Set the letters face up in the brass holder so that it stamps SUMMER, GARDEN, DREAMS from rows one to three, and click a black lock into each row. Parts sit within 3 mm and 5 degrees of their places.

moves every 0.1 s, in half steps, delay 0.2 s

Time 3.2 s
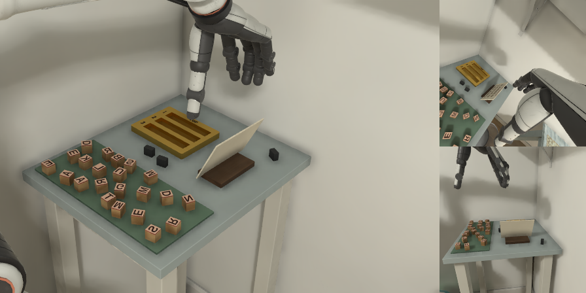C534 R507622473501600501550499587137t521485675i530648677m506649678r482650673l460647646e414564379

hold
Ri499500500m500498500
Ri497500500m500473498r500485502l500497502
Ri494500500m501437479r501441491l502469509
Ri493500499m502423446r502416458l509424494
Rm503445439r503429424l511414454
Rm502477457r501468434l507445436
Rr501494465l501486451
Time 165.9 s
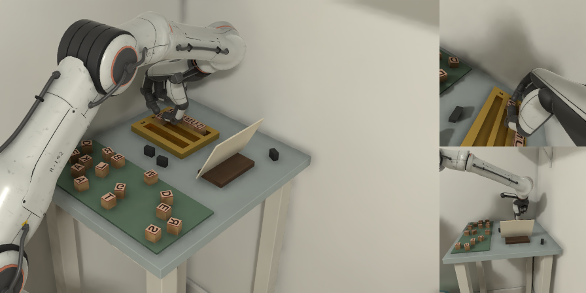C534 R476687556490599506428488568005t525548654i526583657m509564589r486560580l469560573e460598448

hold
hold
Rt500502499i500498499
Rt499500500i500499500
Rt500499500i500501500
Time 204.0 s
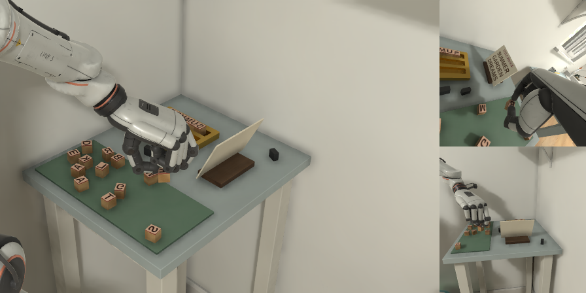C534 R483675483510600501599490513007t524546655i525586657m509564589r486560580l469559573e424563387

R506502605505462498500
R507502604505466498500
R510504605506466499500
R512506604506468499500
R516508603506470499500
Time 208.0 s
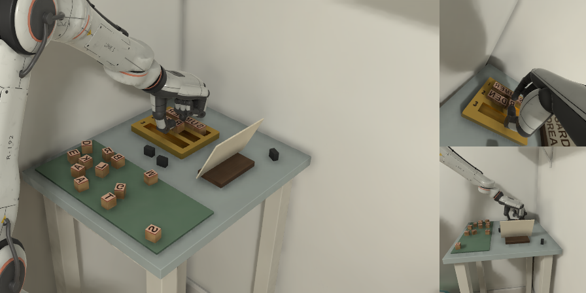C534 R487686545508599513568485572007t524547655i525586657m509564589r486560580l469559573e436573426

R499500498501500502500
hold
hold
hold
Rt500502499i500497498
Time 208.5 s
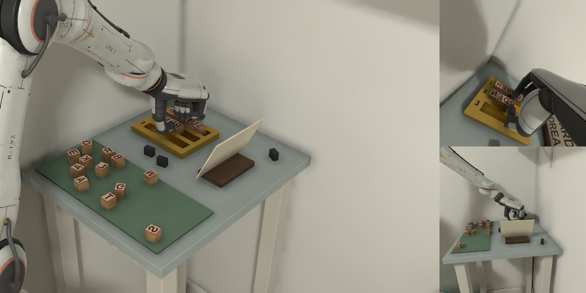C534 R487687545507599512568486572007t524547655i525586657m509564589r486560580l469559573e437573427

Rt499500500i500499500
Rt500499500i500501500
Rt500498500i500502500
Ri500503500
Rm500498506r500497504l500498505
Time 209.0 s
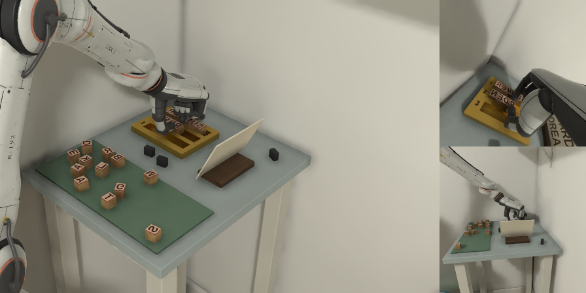C534 R487687545507599512568486572007t524546655i525586657m509564589r486560580l469559573e437573427

Rm500497510r500498509l500498504
Rm500497511r500499507l501496505
Rm500500509r500499504l501499506
Rm500501506r500500503
Rr499501504l500501504
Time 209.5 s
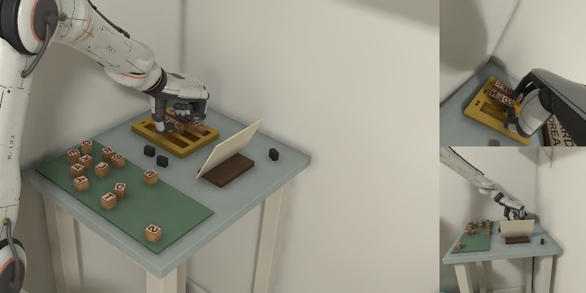C534 R487687545507599512568486572009t524544655i525589657m509561599r486558587l469556577e437573427

Rr500500503l500500503
Rm499500501r500500503
R502492499
R502484499m500500501r500500502
R503474497500502500500
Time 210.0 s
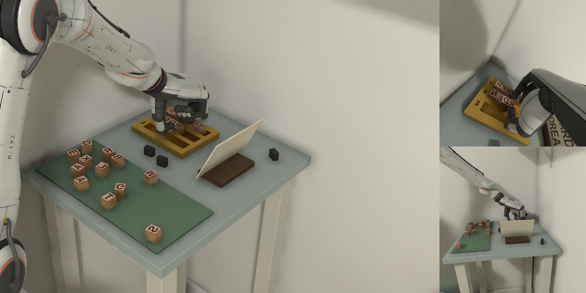C534 R487687545507599512568486572010t524544655i525589657m509562605r486558592l469556584e437573427

R501464493500504500500
R497462475500514500500t501501500i500498499l501500500
R489472452498530501500t501504499i500496498m500500497r500500497l501500498
R486482434498542501500t500501500i500498499m500501500r500499500l501500500
R483488424497548499500i499500500m500500501
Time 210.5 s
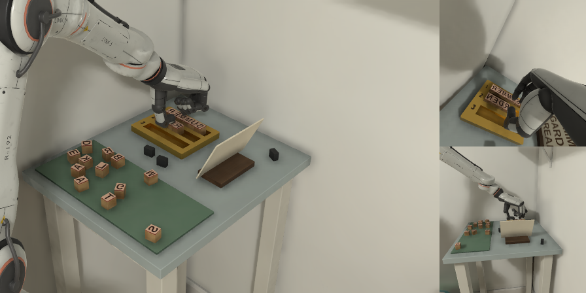C534 R487680543508599512571486569010t524545655i525589657m509561605r486558594l469556584e435571423

R484490420497552499500i500501501r500500502
R484492420496554502500
R484494421496554502500
R487496422496554502500
R489496426496554502500
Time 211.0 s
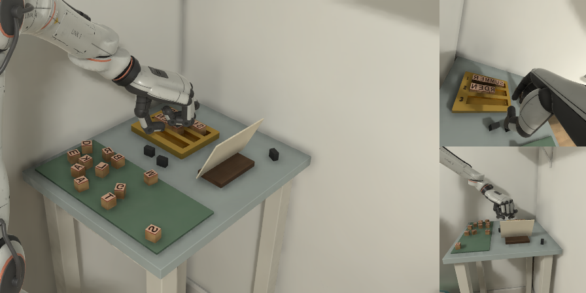C534 R483677523511599508594487531008t524546655i525588657m509561605r486557594l470556584e429567415

R489498426495556502500
R489500428495556502500
R493500431496556502500
R494500433496556502500
R494500433497556503500
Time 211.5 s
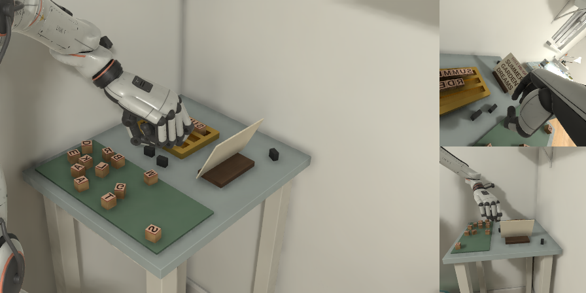C534 R479676503511599501597489480008t524546655i525588657m509561605r486557594l470556584e427567414

R495500436497554503500
R498500437497556503500
R499500439496556502500
R500502441498556501500
R501502443498556501500
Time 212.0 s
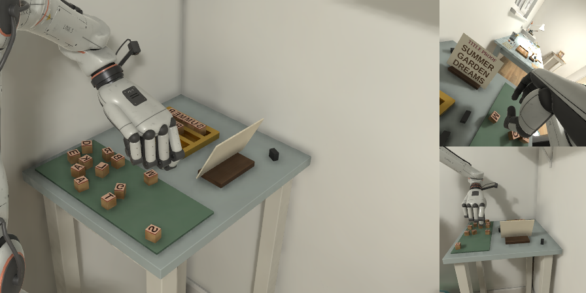C534 R477676485508600496575491434008t524546655i525588657m509561605r486557594l470556584e429568416

R501502445499556503500
R503502448499556503500
R505504447499556503500
R504504450499556503500
R505504452500556500500
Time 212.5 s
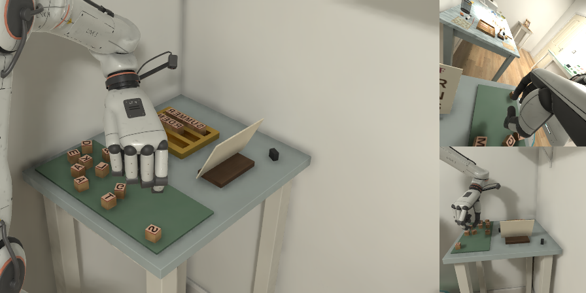C534 R477676471503600493532493405008t524546655i525588657m509561606r486557594l470556584e433568417

R508506455500556500500
R508508455501556502500
R509508461501550502500
R508508468500544500500
R506510475500536500500
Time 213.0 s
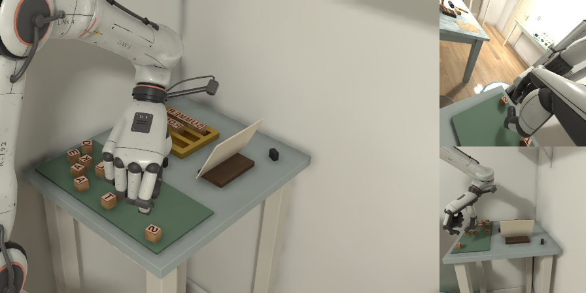C534 R478678458499600494479494402008t524546655i525588657m509561606r486557594l470556584e438568415

R504512480501526502500
R502510486501518502500
R501508493500510500500
R500506496
hold
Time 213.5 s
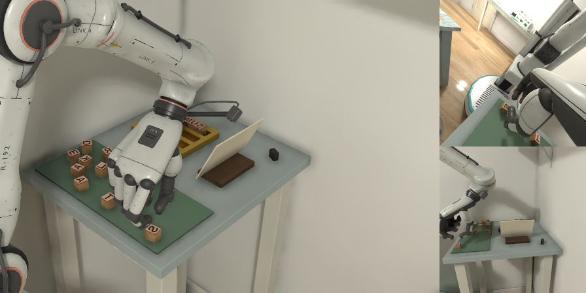C534 R479681452497600495450494413008t524546655i525588657m509561606r486557594l470556584e442569413

hold
hold
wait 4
R500504500
R498508501
R498514501500502500500
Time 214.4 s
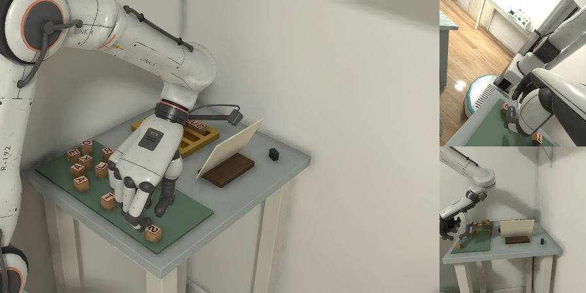C534 R479682452497600495449494414008t524546655i525588657m509561606r486557594l470556584e442569413

R499518498
R501518497
R500516500
R500512500
R499506498
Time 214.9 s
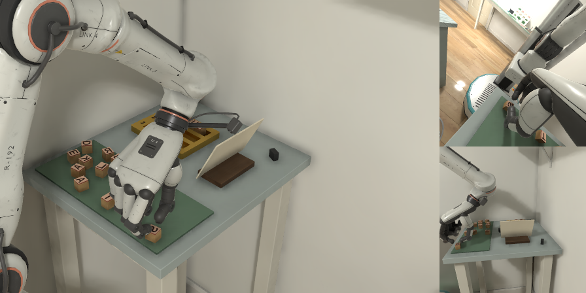C534 R479687452497600495448494415008t524546655i525588657m509561606r486557594l470556584e444570415

R499502498
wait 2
Rt500503500i500497500
Rt500506500i500495500
Rt500505500i500495500
Rt500504500i500495500
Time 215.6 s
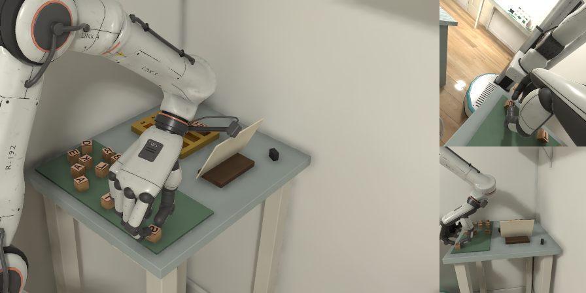C534 R479688452497600495448494415007t524546655i525587657m509561605r486557594l470556584e444570416

Rt500500499i500498498
Rt501502498i501496497m500500497r500500497l500500498
Rt501503498i501495497m500499495r500500496l500500496
Rt501505498r500500496l501500496
Rm500500495r500500496l501501496
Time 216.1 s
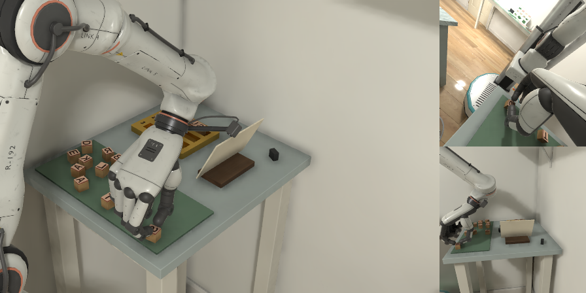C534 R479688452497600495448494415003t524548655i525584657m509561605r486557593l470556584e444570416

Rm500500495r500500496l501501496
Rr499500496
R501498497m500500496r499501496l500501497
R501490497m500500496r500501496l500501497
R499480498
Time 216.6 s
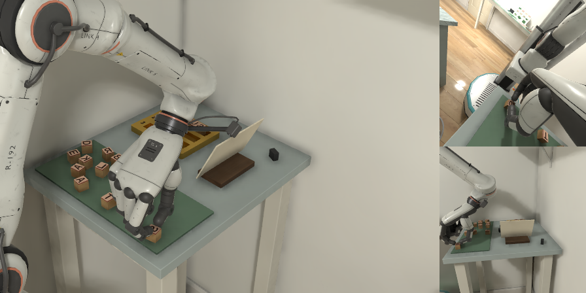C534 R479688452497600495448494415003t525548655i525584657m509561597r486557586l470557577e444570416

R498464501m500501496r500501497l500501497
R499456503500494500500
R498464514500478500500m500502498r499502498
R496478526498462501500m500502498r499502498l500501499
R495486537497452499500
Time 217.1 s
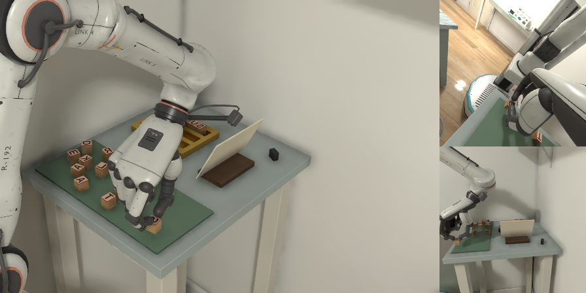C534 R479681453497600496450495414003t525548655i525584657m509562591r486558581l469559573e442569413

R494488540499446498500
R494492540499444498500r500502499
R494492540501444497500
R494494540501444497500
R495494537501446497500
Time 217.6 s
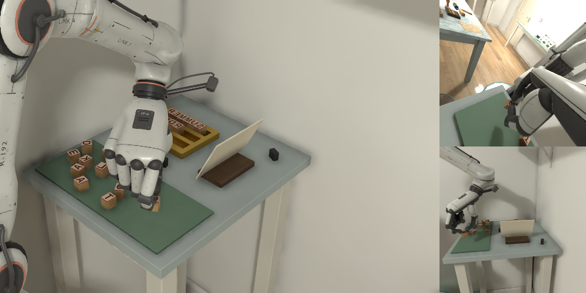C534 R478677462500600494493494400004t525548655i525584657m509564589r486560580l469560572e437569416

R496494539501446497500
R494494540501444497500
R495496537501444497500
R495496537504444498500
R495496537504446498500
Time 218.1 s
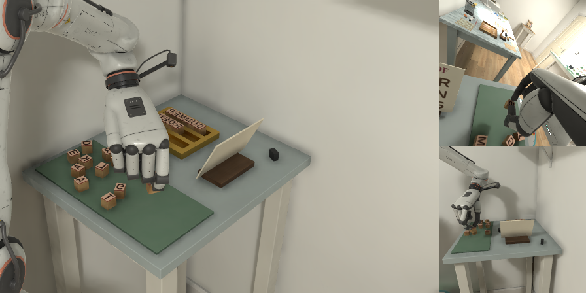C534 R477676474505600495544493411004t525548655i525584657m509564589r486561579l469560572e431568416

R495496537504446498500
R495496537502446499500
R498496538502444499500
R496496539504444498500
R497496537504444500500
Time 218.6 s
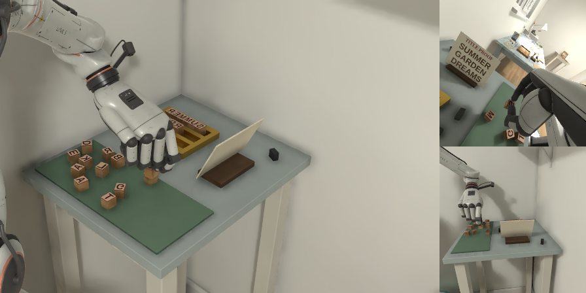C534 R476675485508600499583493445004t525548655i525584657m509564589r486561579l469560572e427566410

R497496537504444500500
R497498537504446500500
R498498538504446500500
R498498538504444500500
R497498537504444500500
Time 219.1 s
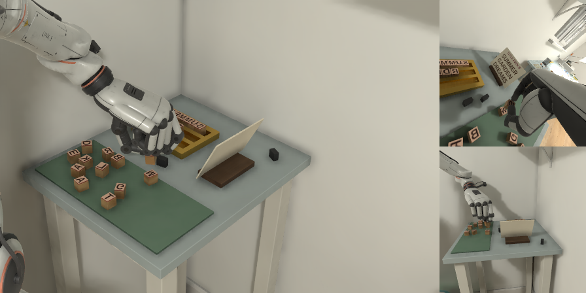C534 R474675496507600504600493496004t525548655i525584657m509564589r486561579l469560572e425564401

R499496536505446502500
R499498538505444502500
R500498539505446502500
R500498535505448502500
R500498535505450502500
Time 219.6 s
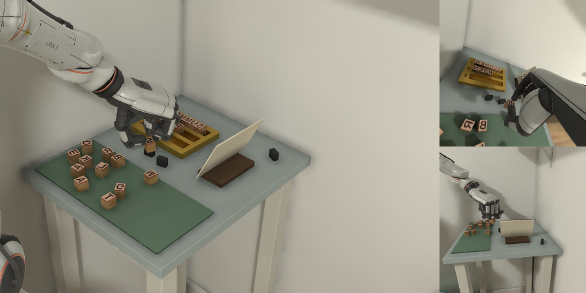C534 R473675508504600508588493547004t525548655i525584657m509564589r486561579l469560572e425563394

R502498528505458502500
R504498524503466503500
R505496520503474501500
R503496516503478501500
R502498514503480503500
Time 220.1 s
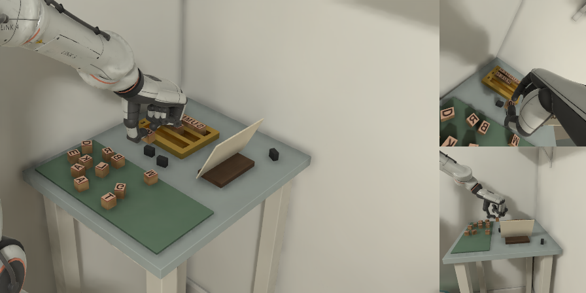C534 R472675517499599510560492580004t525548655i525584657m509564589r486561579l469560572e427563397

R504498514503480503500
R501500513503480501500
R500500515503480501500
R501500517501476502500
R501500517501472502500
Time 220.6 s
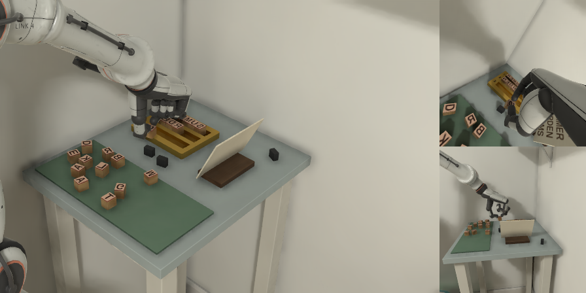C534 R473675522497599511542491590004t525548655i525584657m509564589r486561579l469560572e430564400

R499500522501468502500
R498498529501462502500
R499500536502454504500
R498502538502448504500
R498502540502446504500
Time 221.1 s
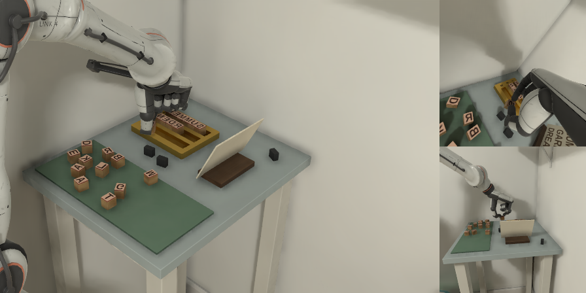C534 R472675528494599509515492599004t525548655i525584657m509564589r486561579l469560572e435566408

R498502540502444504500t500505497i501496499
R498506540502444504500
R497506541500444504500
R498508538499448503500
R500508533499454503500
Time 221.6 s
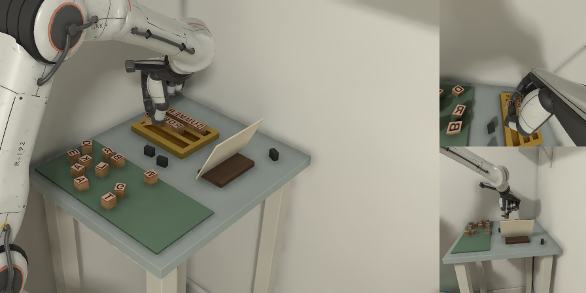C534 R471676540489599505464491593004t524549654i526584658m509564589r486561579l469560572e447575426

R498510525499464503500
R497508519499472503500
R499508512499482503500
R500506504501490502500
R500504500
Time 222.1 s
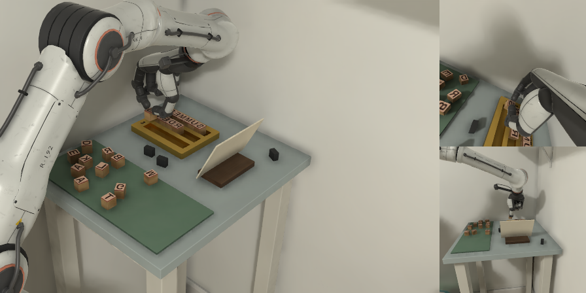C534 R471679548487599499431492571004t524549654i526584658m509564589r486561579l469560572e456590443

hold
hold
hold
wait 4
R501506497506502513500
R505512496508504523500i501495497
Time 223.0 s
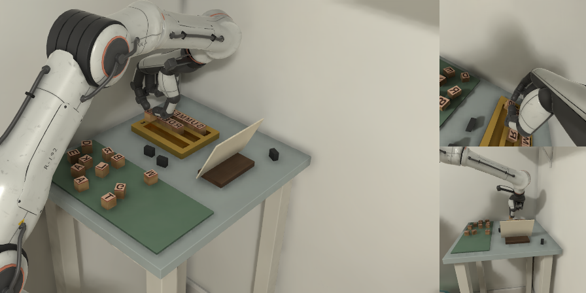C534 R470680549487599499428491568004t524549654i526584658m509564589r486561579l469560572e457593445

R507518497501504522500
R504518500494502516500
R500518500
R499512498
R499504498
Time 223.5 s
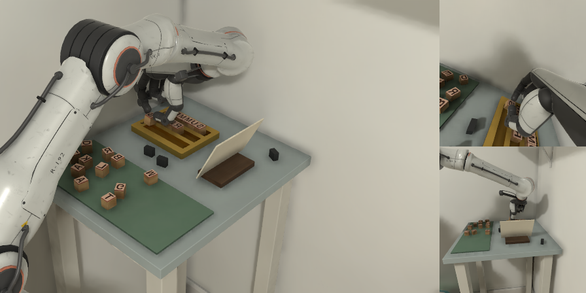C534 R471683549472596500431480570004t524549654i526584657m509564589r486561579l469560572e462598447

R502502499
R503500501
R503498501
R502498499501500497500
R499498498505500496500
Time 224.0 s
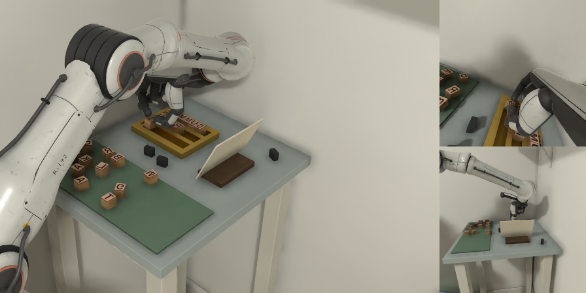C534 R471685549472596499431480570004t524549654i526584657m509564589r486561579l469560572e462600448

R498498496511500491500
R497498493514502487500
R495500494511502491500
R496502495508500494500
R497506497
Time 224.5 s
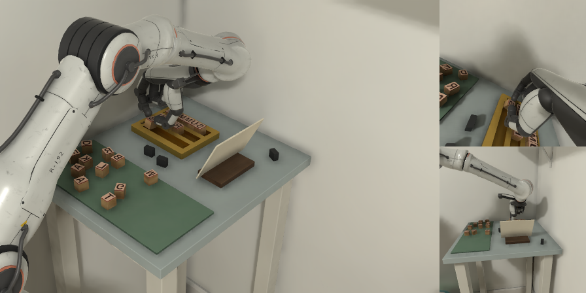C534 R471686550478597506430480569004t524549654i526584657m509564589r486561579l469560572e460595445

R497504497
R496504500
hold
hold
Rt501504499
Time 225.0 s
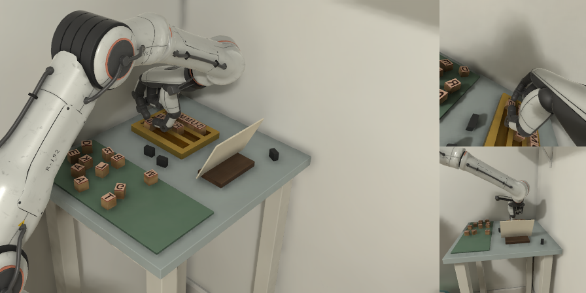C534 R470687549480598509430480568004t524549654i526584657m509564589r486561579l469560572e459593444

hold
hold
Rt500502500i500497499
Rt500500499i500501500
Rt500499500
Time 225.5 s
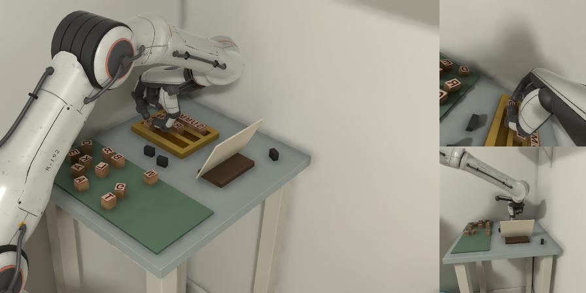C534 R470687550480598509430480568004t524548654i526584657m509564589r486561579l469560572e459593444

Rt500498500i500502500
Ri500503500m500499503r500499502l500499502
Rt500499500m500499508l500500504
Rm500497510r500497508l500498505
Ri499500499m500499510r500498505l501497508
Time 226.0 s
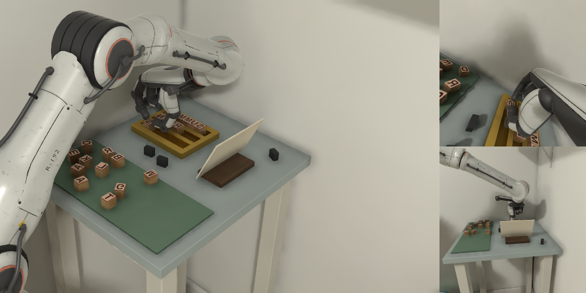C534 R470687550480598509430480568007t524547654i526586657m509564589r486561580l469560573e459593444

Rm499500508r500498509l501498505
Rr500499507l500500504
Rm500500503r500499506l501500502
R499494498i500499500m500500502l501500502
R497484499
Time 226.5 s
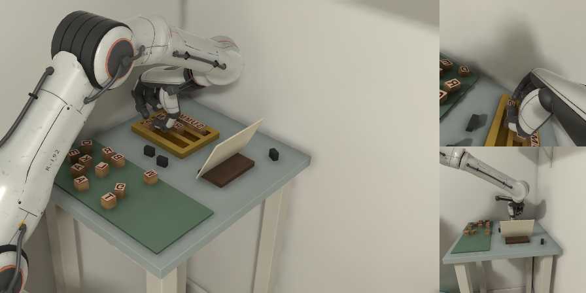C534 R470687550480598509430480568007t524547654i525587656m509562603r486557591l469557581e459593444

R494472496l500499502
R490460492
R478458475499498498500t500497501i499502500
R464464450498494495500
R452474427498490495500i500502500l501500500
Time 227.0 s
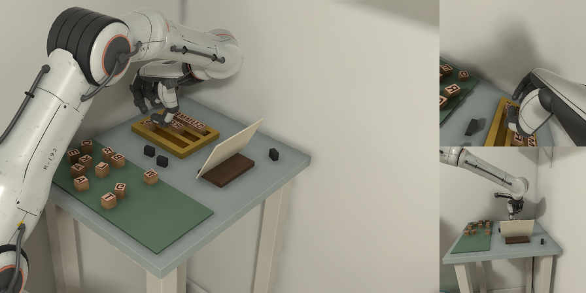C534 R469682549480598509430479568007t524547654i525587656m509561605r486557594l469556584e457591442

R444480414498488495500t500499500
R438488407499488492500
R438494405499486492500
R438498405497486493500
R438502405495488494500
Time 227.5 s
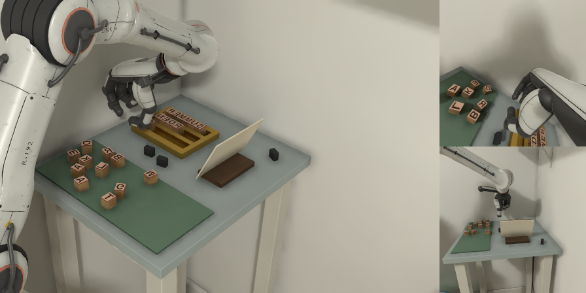C534 R456676530486599508424485563011t524544655i525589657m509562605r486557594l470556584e447576427

R443508412497488493500
R449512422498488495500
R461514438496492495500
R471516456497494497500
R483516472
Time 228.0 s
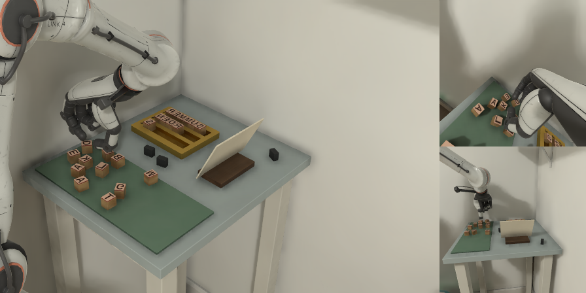C534 R440678506493600506416491554011t524544655i525589657m509562605r486557594l470556584e435566409

R493514485498498501500
R498508495
hold
hold
hold
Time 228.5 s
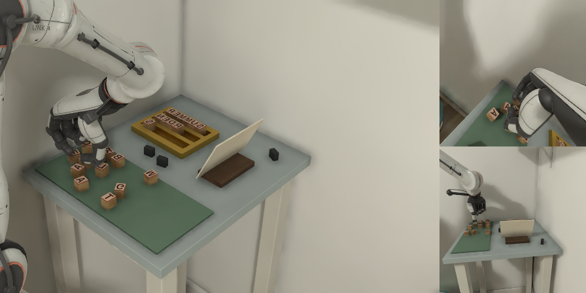C534 R436682499495600504415493552011t524544655i525589657m509562605r486557594l470556584e433565406

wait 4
R502504499500498500500
R502508499
R499514498
R499516498
R501518497
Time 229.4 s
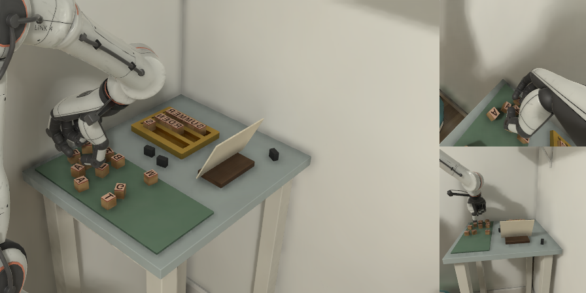C534 R436683500495600504414493551011t524544655i525589657m509562605r486557594l470556584e433565407

R501516497
R501512497
R499508498
hold
hold
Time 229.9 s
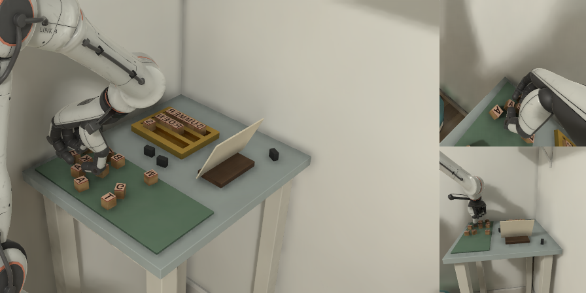C534 R436687500494600504414493551011t524544655i525589657m509562605r486557594l470556584e434566409

R502498499t500503500i500497500
Rt500506500i500495500
Ri500495500
Ri500495500
Rt500499499i500498499
Rt501502498i501496497m500500497r500501497l500500498
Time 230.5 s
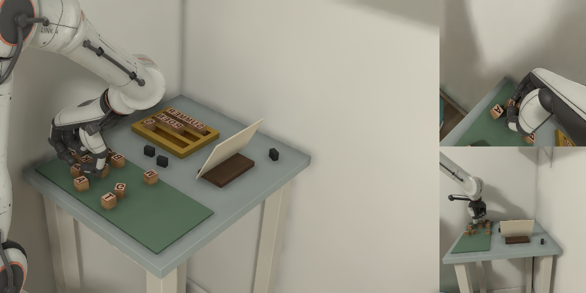C534 R436688500495600504414493551006t524547655i525587657m509561605r486557594l470556584e435566409

Ri501495497m500500495r500500496l501500496
Rt501505498i501495498r500500496
Rm500500495r500500496l501501496
Rm500500496r500500496l501501496
Rm500500496r500501496
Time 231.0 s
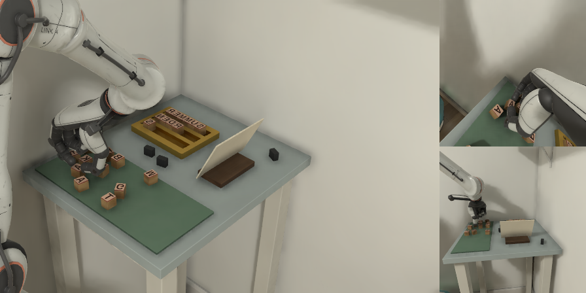C534 R436688500495600504414493551006t524546655i525585657m509561601r486557590l470556581e435566409

R499498498m500500496r500501496l500501497
R499490498m500500496r499501496l500501497
R501478497m500500496r499501496l500501497
R502462499m500501496r499501497l500501497
R505454502500504500500
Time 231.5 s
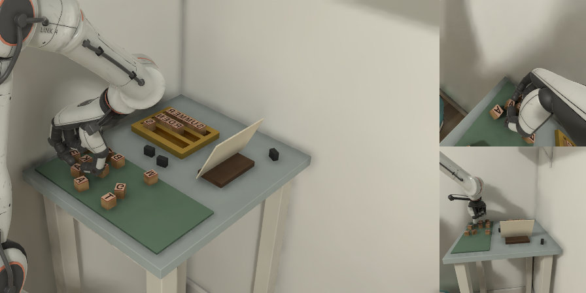C534 R436687500495600504414493551006t524546655i525585657m509562594r486558584l470558576e434566409

R523458516500520500500m500502498r500502498l500501498
R542468529501536502500
R555478539501548502500
R558486542501554502500
R561490543503556501500
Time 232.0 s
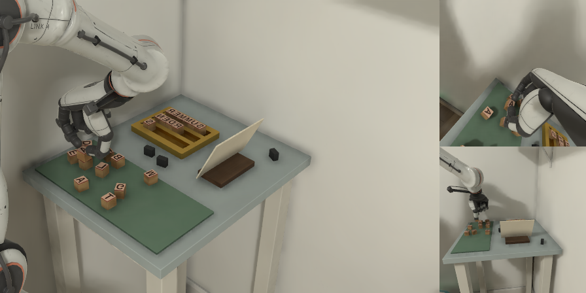C534 R441677503495600505423493563007t524546655i525585657m509564590r486560580l469559572e433565404

R561492543504556498500
R562494545504558498500
R562494545504558498500
R561496543504556498500
R559498544504556498500
